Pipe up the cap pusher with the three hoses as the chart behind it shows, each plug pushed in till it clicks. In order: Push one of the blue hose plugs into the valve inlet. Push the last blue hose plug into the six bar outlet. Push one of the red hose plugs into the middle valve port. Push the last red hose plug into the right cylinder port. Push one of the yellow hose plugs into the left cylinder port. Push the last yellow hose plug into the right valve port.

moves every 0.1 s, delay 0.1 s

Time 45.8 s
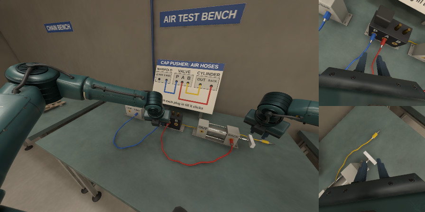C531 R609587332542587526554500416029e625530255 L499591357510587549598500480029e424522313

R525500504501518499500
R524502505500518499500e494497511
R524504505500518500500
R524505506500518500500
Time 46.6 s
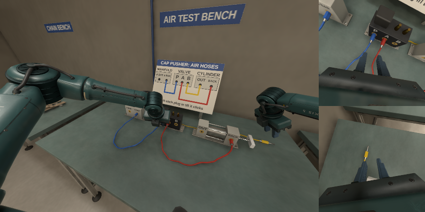C531 R629591338550587501502500400029e620532265 L499592357510587549598500480029e424522313

R520517511501518500500
R519518512501517500500
R517517511500516500500
R513514509500513500500
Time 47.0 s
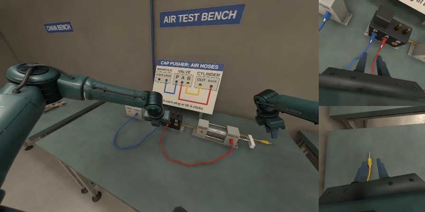C531 R638599343548587488476500403029e613537275 L499592357510587549598500480029e424522313

R508509505501508499500
R505504502501504499500
R502502501
R501501501
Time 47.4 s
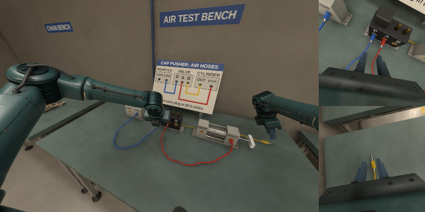C531 R641602345547587483465500406029e607541281 L499592357510587549598500480029e424522313

hold
hold
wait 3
R499504501500501500500
R498510501
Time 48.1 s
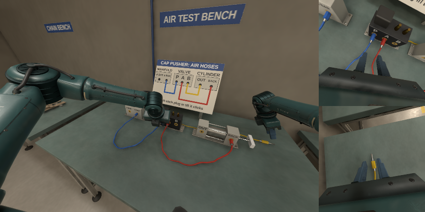C531 R641602345547587483465500406029e607541281 L499592357510587549598500480029e424522313

R497519501499502500500
R496525501499503500500
R497524501
R499519501
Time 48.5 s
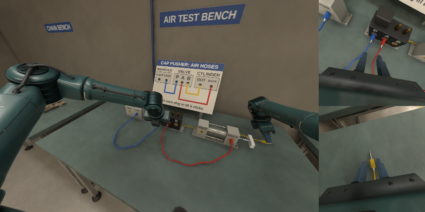C531 R640611345546586480462499408029e603546284 L499592357510587549598500480029e424522313

R500512500
R500507500
R500504500
hold
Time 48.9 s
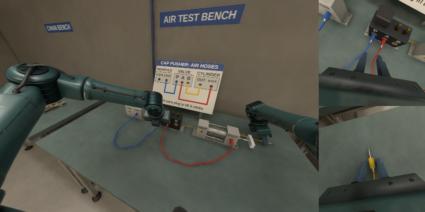C531 R640615346546586480462500408029e602549285 L499592357510587549598500480029e424522313

hold
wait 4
R500500501
R500500501500499501472
hold
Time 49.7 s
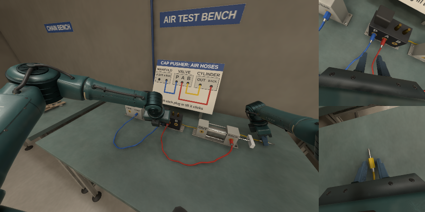C531 R640615346546586480462500408028e601550285 L499592357510587549598500480029e424522313

R500500500500500500500
hold
R500498500
R500493500500499500500
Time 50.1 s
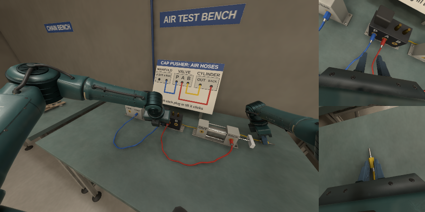C531 R640615346546587481462500407015e601550285 L499592357510587549598500480029e424522313

R499485500500498499500
R498471501500497498500
R495459501499495498500
R490452502499492498500
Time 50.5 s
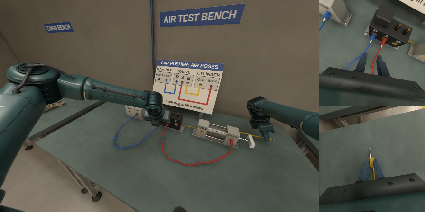C531 R639606346548586483466500406015e604545283 L499592357510587549598500480029e424522313

R485451502499490498500
R478453504499488498500
R473455506499487498500
R468456508499485498500
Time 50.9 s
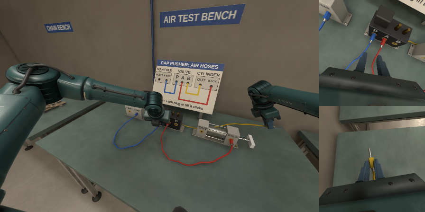C531 R631586347554584490482500402015e608533279 L499592357510587549598500480029e424522313

R464459509499483498500
R461462509500482498500
R458463510500482499500e492477498
R457463510500482499500
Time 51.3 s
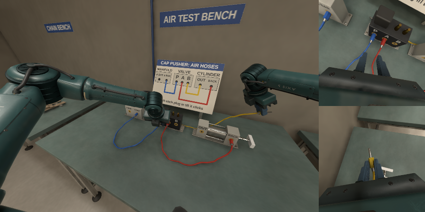C531 R616569351557582504507500400015e607524278 L499592357510587549598500480029e424522313

R456463511500481499500
R456464510500481499500
R456465510500481499500
R455464510501481498500
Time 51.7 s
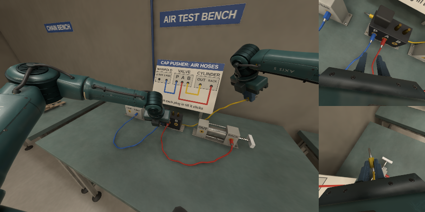C531 R597553355555581520534500406015e602515278 L499592357510587549598500480029e424522313

R456464510501481498500
R456464509501481499500
R455464508501481500500
R455465505501481499500
